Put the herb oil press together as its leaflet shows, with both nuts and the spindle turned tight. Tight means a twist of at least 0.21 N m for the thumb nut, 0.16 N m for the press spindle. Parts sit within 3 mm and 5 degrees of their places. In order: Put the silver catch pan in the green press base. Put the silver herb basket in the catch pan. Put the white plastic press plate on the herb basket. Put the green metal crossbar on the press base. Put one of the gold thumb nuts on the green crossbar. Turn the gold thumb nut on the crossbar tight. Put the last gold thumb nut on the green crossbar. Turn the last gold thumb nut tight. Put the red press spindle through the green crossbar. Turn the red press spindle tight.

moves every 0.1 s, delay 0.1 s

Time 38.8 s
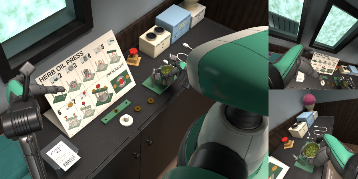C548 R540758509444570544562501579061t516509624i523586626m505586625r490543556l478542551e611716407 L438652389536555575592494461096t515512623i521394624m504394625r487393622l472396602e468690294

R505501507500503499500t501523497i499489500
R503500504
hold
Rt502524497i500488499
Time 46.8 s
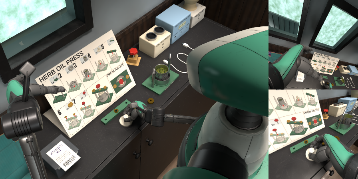C548 R491778457438579503506500600020t515529624i524564625m507564625r490540566l479539559e599721407 L438652389536555575592494461096t515512623i521394624m504394625r487393622l472396602e468690294

Rt502522492i499489497m499489496r500500497l501500497
Rm499489496r500500497
Rt502521493i498489497m500489496r500500497l501501498
Rt502521492r500500497l500500498
R501498500t502522492r500500497l500500498
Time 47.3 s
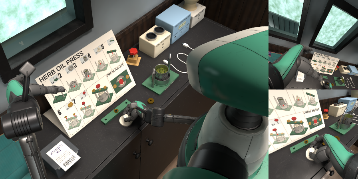C548 R491778457438579504506500600015t515532624i524562625m506562624r490540561l479540555e599721407 L438652389536555575592494461096t515512623i521394624m504394625r487393622l472396602e468690294

R502491501r500501497l500500498
R505483504500501500500
R515479512500503500500i498489496r500501498l500501498
R525479521500505500500e520492507
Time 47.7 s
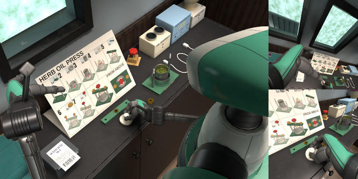C548 R492774458439579504507500600015t515532624i524562625m507562625r490541558l479540553e602720408 L438652389536555575592494461096t515512623i521394624m504394625r487393622l472396602e468690294

R533479527500507500500e524489509
R536478530500507500500r500501499l500501499
R538478530500507500500
R538479530500507500500
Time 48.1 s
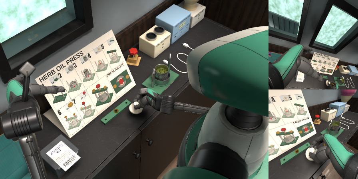C548 R506765469439579509516501599015t515532624i523562625m507562625r490541557l478541551e612715411 L438652389536555575592494461096t515512623i521394624m504394625r487393622l472396602e468690294

R537479530500508500500r499501499e523486506
R537478531500508500500e522485507
R537478531500508500500e521485506
R537480532500508500500e518486506
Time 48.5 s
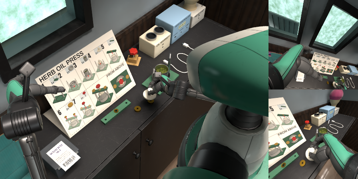C548 R521756482440579515526501597015t515532624i523562625m507562625r490542556l478542551e621709413 L438652389536555575592494461096t515512623i521394624m504394625r487393622l472396602e468690294

R533484536500508500500e512489509
R526487541501508500500e504493513
R517494546501509500500e493499518
R508500549500509500500
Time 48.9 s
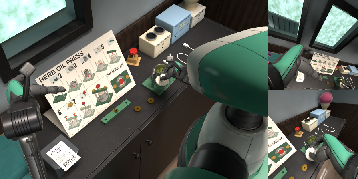C548 R534750497442579522537500593015t515532624i523562625m507562625r490542556l478542551e623706419 L438652389536555575592494461096t515512623i521394624m504394625r487393622l472396602e468690294

R500505546500508500500
R496507540500506499500
R495507528500504499500
R496504517500503500500
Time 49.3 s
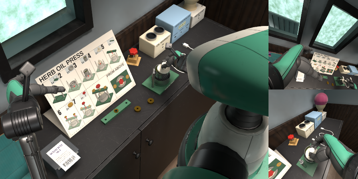C548 R534752516445579528546501589015t515532624i523562625m507562625r490542556l478542551e615709427 L438653389536555575592494461096t515512623i521394624m504394625r487393622l472396602e468690294

R498502507
R499500503
Re501498503
hold
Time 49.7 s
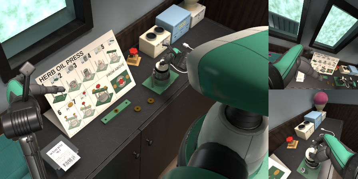C548 R533753519445579529547501588015t515532624i523562625m507562625r490542556l478542551e613709429 L438652389536555575592494461096t515512623i521394624m504394625r487393622l472396602e468690294

hold
R500500500
hold
hold
R500504498500500499500
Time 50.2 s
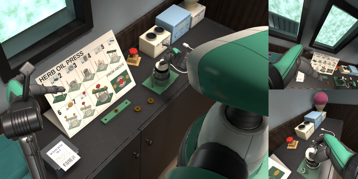C548 R533753519446579529547501588015t515532624i523562625m507562625r490542556l478542551e613709429 L438652389536555575592494461096t515512623i521394624m504394625r487393622l472396602e468690294

R500509496500500498500t501521492r500501500
R500511497
R500510499
R500511499
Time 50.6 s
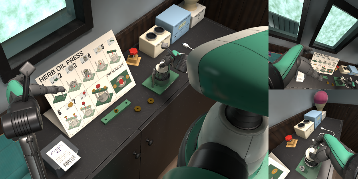C548 R533757518447580529547500588015t515532623i523561625m507562625r490543556l478542551e612710428 L438652389536555575592494461096t515512623i521394624m504394625r487393622l472396602e468690294

R500513499
R500511500
R500507500
R500504500
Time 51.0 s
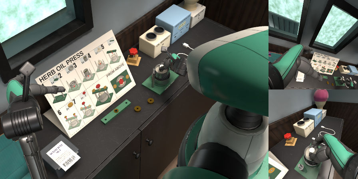C548 R533761518447580529547500588015t515532623i523561625m507562625r490543556l478542551e611711427 L438652389536555575592494461096t515512623i521394624m504394625r487393622l472396602e468690294

R500503500
hold
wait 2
Rt501511497i499494498m499494498
Rt500501500i500500501m500499500
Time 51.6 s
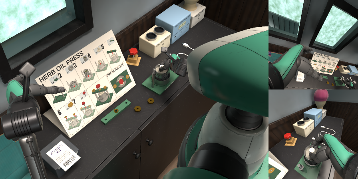C548 R533762518447579529547500588016t515531624i523562625m506563625r490543556l478542551e610711427 L438652389536555575592494461096t515512623i521394624m504394625r487393622l472396602e468690294

Rt500499500i500501500m500501500
Rt500499500i500501500m500502500
R500502500500501500500t500498500i500502500m500502500
R500499500t500498500i500503500m500503500
R501490499t500497500i500503500m500503500e505496503
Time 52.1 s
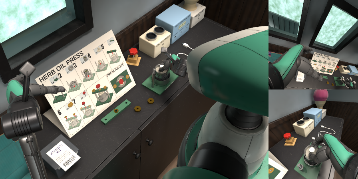C548 R533762518447580529548500588021t515529624i523565625m507565625r490543556l478542551e610712427 L438652389536555575592494461096t515512623i521394624m504394625r487393622l472396602e468690294

R502480498500499499500i500503500r500499501l500499501
R508472493500498499500t500498500m500502500r500500503
R512472486501496498500t500497500i500503500m500502500r500499504l501498505
R511481475502492496500t500492500i500508500m500508500r500497505l501499504
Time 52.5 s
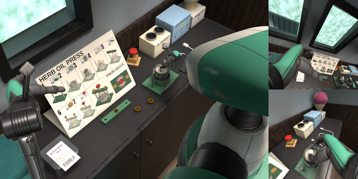C548 R536753515448580528546499589027t515526624i524568625m507568625r490542559l478540553e616708426 L438652389536555575592494461096t515512623i521394624m504394625r487393622l472396602e468690294

R506491466502487493500t500489501i500510500m500510501r500497504l501498504e528483491
R501499462502484491500r500498504l501499503e526482493
R496501463502483491500m500504500r500500502e520484496
R489504468502483491500r500500502e512488501
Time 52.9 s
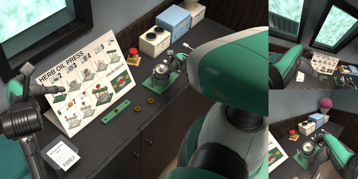C548 R537751500452585521526491596048t515516625i524578625m507578626r490539564l479538558e626702423 L438652389536555575592494461096t515512623i521394624m504394625r487393622l472396602e468690294

R481506473503483491500l500500501e504491509
R473509478503483491500r500501502
R467511481502483491500l500501501
R464512483502483491500
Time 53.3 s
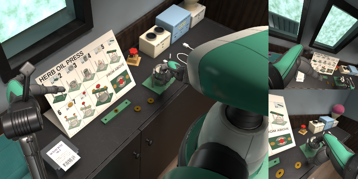C548 R527755490459590514501486599049t515515625i524578625m507579625r490540566l479539559e625700428 L438652389536555575592494461096t515512623i521394624m504394625r487393622l472396602e468690294

R463512484502483491500
R462512484502483491500e477503526
R462511484502483491500
R462511484502483491500
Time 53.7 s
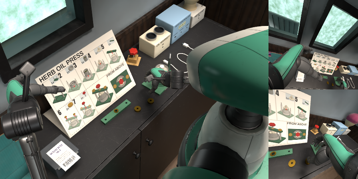C548 R512760483469595508476484596049t515515625i524578625m507579625r490540566l479539559e615702438 L438653389536556575592494461096t515512623i521394624m504394625r487393622l472396602e468690294

R462511483502483491500
R462512483503483491500
R462512483503483492500
R462512483502483492500
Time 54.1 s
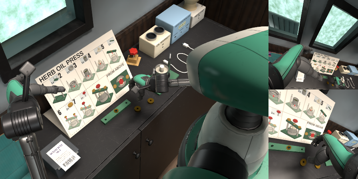C548 R497766476480598506452485586049t515515625i524578625m507579625r490540566l479539559e602705443 L438652389536556575592494461096t515512623i521394624m504394625r487393622l472396602e468690294

R462512483502483491500
R464511484502484492500
R469509486502486493500
R478506490501490495500
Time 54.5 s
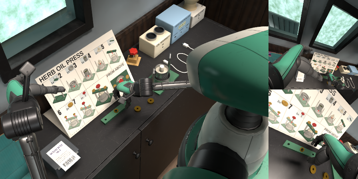C548 R483770470491599506432489573049t515515625i524578625m507579625r490540566l479539559e588708445 L438652389536556575592494461096t515512623i521394624m504394625r487393622l472396602e468690294

R487504493501494497500
R493502496500497499500
R497501498
R499500500500499500500
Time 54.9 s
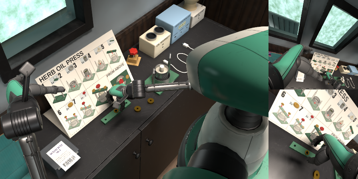C548 R479772468494600506428491569049t515515625i524578625m507579625r490540566l479539559e584709444 L438652389536555575592494461096t515512623i521394624m504394625r487393622l472396602e468690294

R500500500
hold
hold
R501508500
R502516500500499500500
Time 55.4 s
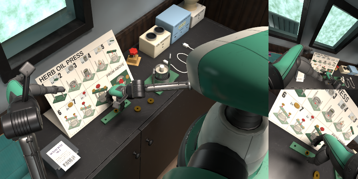C548 R479773468494600506427491568049t515515625i524578625m507579625r490540566l479539559e584709444 L438652389536555575592494461096t515512623i521394624m504394625r487393622l472396602e468690294

R502522500
R501521500t500504500i500497500m500497500e496502496
R500517499t500509500i500491500m500492500
R500511500t500513500i500488500m500488500
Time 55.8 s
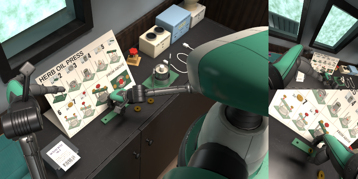C548 R480781468494600506427491567041t515519625i524574626m507575625r490540566l479539559e582710443 L438652389536555575592494461096t515512623i521394624m504394625r487393622l472396602e468690294

R500506500t500505500i500495500m500495500
R500503500t501507498i500497499m500498499r500500499
R500502499t501506498m500499499r500500498l500500498
Rt501510498i499494499m499495499r500500497
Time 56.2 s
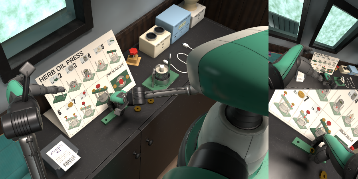C548 R480783468494600506427491568028t515527624i524569625m507569625r490540565l479539559e582711442 L438652389536555575592494461096t515512623i521394624m504394625r487393622l472396602e468690294

Ri499493499m499494499r500500497l500500498
Rt501510498r500500497l501501498
Rt501512497i499493498m500494498r500501498
Rt501514496i499492498r500501498l500501498
R501499500t501515496m500494498
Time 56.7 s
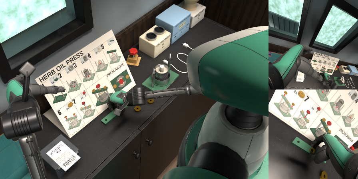C548 R479783468494600506427491567026t515527624i523567625m506568625r490541561l479540555e582711442 L438652389536555575592494461096t515512623i521394624m504394625r487393622l472396602e468690294

R503490501
R506480502t501516496i499491498m500492498r500500499
R515470506t501518495i499490498m500492497l501500499
R526466510499499500500t502519494i499489497m500491497r500500499
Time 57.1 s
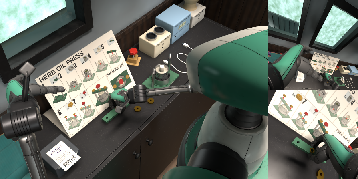C548 R482776469494600506427491568025t515527624i523567625m506567625r490541560l478541554e586708444 L438653389536555575592493461096t515512623i521394624m504394625r487393622l472396602e468690294

R534463513499499499500
R537461515499499499500t502521494i499489497m499490497r500501499l500500499
R539460515499499499500t502522493i499488497m499490496r500501498e536455527
R538461515498499499500t502524493m499489496
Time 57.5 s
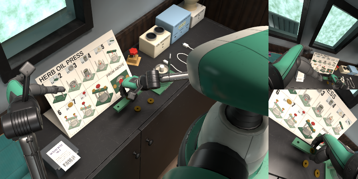C548 R497761474495600505426493567025t515527624i524567625m506567625r490542559l479541553e601695454 L438652389536555575592494461096t515512623i521394624m504394625r487393622l472396602e468690294

R535464514t503525492
R532468513499499498500t503526491i498487496m500488495l500501499
R528473513r499501499
R521479512499499499500t503524492m500489496r499501498l500501499e508451511
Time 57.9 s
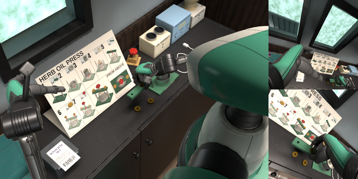C548 R511749480496600504425495566025t515527624i524567625m507567625r490542558l478541552e611670463 L438652389536555575592494461096t515512623i521394624m504394625r487393622l472396602e468690294

R515485512t503523492i498488496l500500499e513484497
R515488514m499490496e520507487
R517488515500500499500t502522493i499489497e522514483
R521490523500499499500e520517481
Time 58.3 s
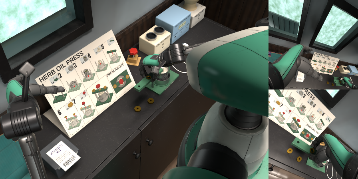C548 R517743485497600502424496565025t515527624i523567625m506567625r490543556l478541551e618668459 L438653389536555575592493461096t515512623i521394624m504394625r487393622l472396602e468690294

R524493536499499499500t502523493i499488497m499489496e517517482
R525499547499499499500e509514488
R522504551499499499500e499504499
R518506550500499499500
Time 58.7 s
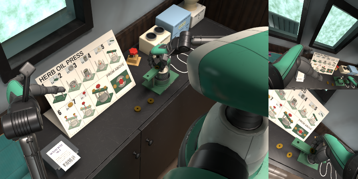C548 R526743502498600500423498564025t515527624i524567625m506567625r490543556l478541551e622673455 L438652389536555575592494461096t515512623i521394624m504394625r487393622l472396602e468690294

R516506546500499499500t503522493i498489497m500490496
R513505536500499499500t503521493
R509503523500499499500
R505501512
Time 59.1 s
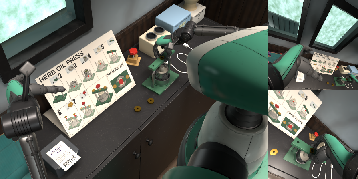C548 R532745517500600500422500563025t515527624i523567625m506567625r490543556l478541551e618669459 L438653390536556575592493461096t515512623i521394624m504394625r487393622l472396602e468690294

R502499506t502522493
R501499503
hold
hold
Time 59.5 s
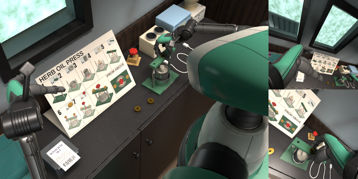C548 R532745519500600500422500563025t515527624i523567626m506567625r490543556l478541551e617668459 L438652389536555575592494461096t515512623i521394624m504394625r487393622l472396602e468690294

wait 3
R500500499
R500502497501500502500
R500504496502499504500
R501506497
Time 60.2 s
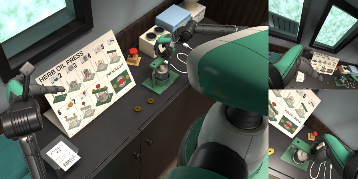C548 R532746518497600501422497562025t515527624i523567626m506567625r490543556l478541551e618670458 L438652389536555575592494461096t515512623i521394624m504394625r487393622l472396602e468690294

R500507498501499502500
R500506499
R500505500e498498502
R500503500e499496502
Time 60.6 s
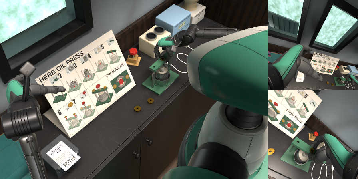C548 R532749518495600502421495561025t515527624i523567626m506567625r490543556l478541551e618670458 L438652389536555575592494461096t515512623i521394624m504394625r487393622l472396602e468690294

hold
R500501499
hold
hold
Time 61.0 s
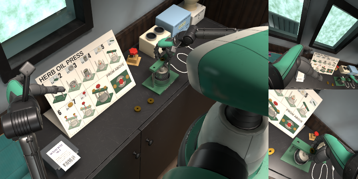C548 R532750518495600502421495561025t515527624i523567626m506567625r490543556l478541551e618670459 L438652389536555575592494461096t515512623i521394624m504394625r487393622l472396602e468690294

hold
R500505500
R500511500
R500512500
R500509500
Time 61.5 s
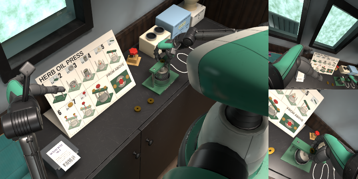C548 R532754518496600502421495561025t515527624i523567626m506567625r490543556l478541551e616670460 L438652389536555575592494461096t515512623i521394624m504394625r487393622l472396602e468690294

R500505500
R500503500
hold
R500500499
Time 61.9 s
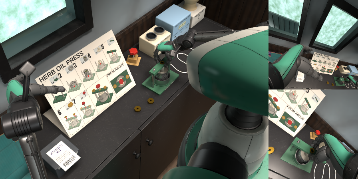C548 R532755518495600502421495561025t515527624i523567626m506567625r490543556l478541551e616670460 L438652389536555575592494461096t515512623i521394624m504394625r487393622l472396602e468690294

hold
Rt501522493i499488496m499489496
hold
hold
Rt501512497i499494499m500495498
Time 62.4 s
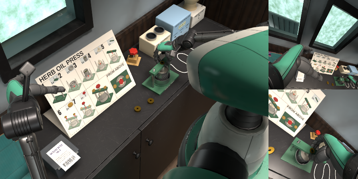C548 R532755518495600502421495561025t514527624i524567625m506567625r490543556l478541551e616670460 L438652389536555575592494461096t515512623i521394624m504394625r487393622l472396602e468690294

R500500500500501500500t501500500i500500501m501500500
Rt500499500i500501500m500501500
Rt500499500i500502500m500502500
Rt500499500i500502500m500502500
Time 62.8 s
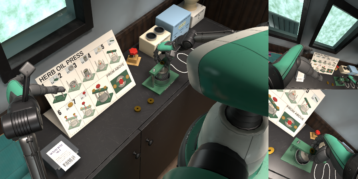C548 R532756518495600502422495562029t515525625i524569626m506569625r490543556l478541551e616670460 L438652389536555575592494461096t515512623i521394624m504394625r487393622l472396602e468690294

R500498500t500498500i500503500m500503500
R501490500t500492500i500507500m500508500r500499502l500499501
R500482498m500506500r500498506l501498505
R497478491500501500500r500499505l500499504
R493480483500504500500t500499500l501499502
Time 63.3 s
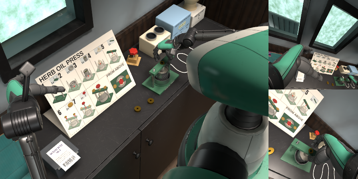C548 R532751517495600502422495562043t515518625i524575626m506576625r490541560l478540554e619670458 L438652389536555575592494461096t515512623i521394624m504394625r487393622l472396602e468690294

R488485470499508499500t501499500i500502500m500501501r500500502l500500502
R483489459499511499500r500500502
R480492452499513499500m500501500r500500502e502516491
R480497451499514499500r500500502l501500502
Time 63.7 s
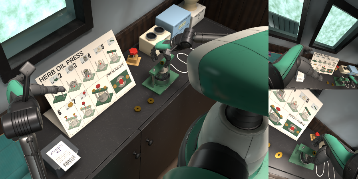C548 R527745504496600502430496571046t515517625i524577626m506577626r490541563l478540557e622677453 L438652389536555575592494461096t515512623i521394624m504394625r487393622l472396602e468690294

R481508455499516499500r500500502
R483521461499517499500
R488536473499517499500r500499501l500500501
R493546485499516499500
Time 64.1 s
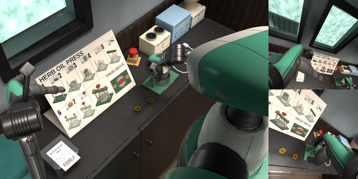C548 R520750487498600502448498585046t515517625i524577626m506577625r490541565l479539559e616687451 L438652389536555575592494461096t515512623i521394624m504394625r487393622l472396602e468690294

R497549494498513499500r500499501
R499544497499511499500
R501531499500508499500
R501519499500504500500
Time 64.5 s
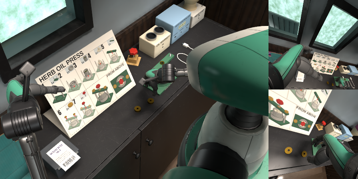C548 R519768484500600500465500594046t515517625i524577626m506577625r490540566l478539559e609700445 L438652389536556575592494461096t515512623i521394624m504394625r487393622l472396602e468690294

R500509500500502500500
R500505500e498501501
hold
hold
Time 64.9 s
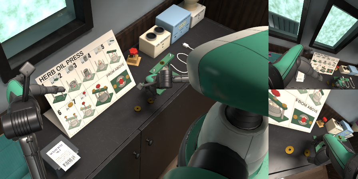C548 R519772484500600500467500595046t515517625i524577626m506577625r490540566l478539559e608701444 L438652389536555575592494461096t515512623i521394624m504394625r487393622l472396602e468690294

hold
hold
hold
R500508500
R500516500499501500500
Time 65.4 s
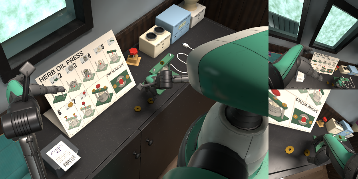C548 R519773484500600500467500595046t515517625i524577626m506577625r490540566l478539559e608702444 L438652389536555575592494461096t515512623i521394624m504394625r487393622l472396602e468690294

R500521500
R500519500t500503500i500496500m500497500
R500516499t500509500i500491500m500492500
R500511499t500512500i500487500m500488500
